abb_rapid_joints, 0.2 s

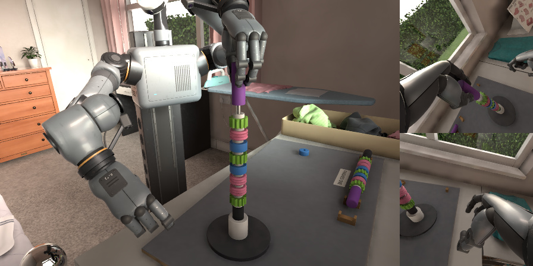R joints 54 39 -18 58 69 -74 7, 739 -278 171, -16 39 -91, 98 18 -9, 30, tips 17 14 108, 27 78 109, 6 44 74, -13 40 67. L joints 95 18 -50 60 54 -87 48, 708 -67 412, 1 -2 -100, -99 12 -1, 18, tips 17 -28 123, 25 -63 125, 6 -62 124, -14 -43 57. Torso joints 609. Base. Camera 1146 -368 489, -85 40 -34, 44 89 -5
T_ROB_R: MoveAbsJ [53.6,39.4,-18.3,58.4,68.5,-73.6,6.8], vmax, fine, tool0;
T_ROB_R: g_MoveTo 29.6;
T_ROB_R: Set_thumb [16.7,14.5,108.0];
T_ROB_R: Set_index [26.8,77.6,109.1];
T_ROB_R: Set_middle [5.6,43.5,74.5];
T_ROB_R: Set_ring [-13.1,40.1,66.8];
T_ROB_L: MoveAbsJ [95.0,18.4,-49.8,59.6,54.3,-87.0,48.1], vmax, fine, tool0;
T_ROB_L: g_MoveTo 18.1;
T_ROB_L: Set_thumb [16.7,-28.1,123.1];
T_ROB_L: Set_index [25.0,-63.3,124.9];
T_ROB_L: Set_middle [5.6,-62.1,124.4];
T_ROB_L: Set_ring [-13.6,-42.9,56.7];
Set_torso [609.5];
Set_base [0.0,0.0,0.0];

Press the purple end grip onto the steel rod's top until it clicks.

T_ROB_R: Set_thumb [16.8,13.7,108.0];
T_ROB_R: Set_index [26.4,77.6,109.2];
T_ROB_R: Set_middle [5.6,44.2,74.1];
T_ROB_R: Set_ring [-13.3,40.1,66.9];
T_ROB_L: MoveAbsJ [95.1,18.4,-49.8,59.5,54.4,-87.0,48.0], vmax, fine, tool0;
T_ROB_L: g_MoveTo 3.1;
T_ROB_L: Set_thumb [23.9,-70.1,102.1];
T_ROB_L: Set_index [23.0,-39.1,114.9];
T_ROB_L: Set_middle [5.6,-40.9,113.3];
T_ROB_L: Set_ring [-13.4,-42.6,57.4];
